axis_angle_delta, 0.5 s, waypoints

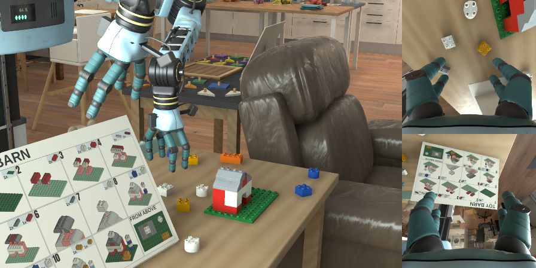R 531 -236 381, -39 -4 -92, 10 -99 -1, 112, tips 19 -66 131, 19 66 131, -19 66 131, -19 -66 131. L 385 149 121, 1 1 -100, 93 -36 1, 81, tips 18 49 131, 19 -49 131, -19 -49 131, -19 49 131. Base. Camera 1178 -987 626, -50 81 -30, 85 52 1

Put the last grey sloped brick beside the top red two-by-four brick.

right position: 0.0 0.0 0.0; rotation: -0.14 -0.99 0.06 0.1; middle: 0.0 0.0 0.0; ring: 0.0 0.0 0.0
left position: -13.1 -3.0 -4.4; rotation: -0.01 0.02 -1.00 24.3; gripper: 8.2; thumb: 0.0 0.1 0.0; index: 0.0 0.0 0.0; middle: 0.0 0.0 0.0; ring: 0.0 0.0 0.0
base: 0.0 0.0 0.0
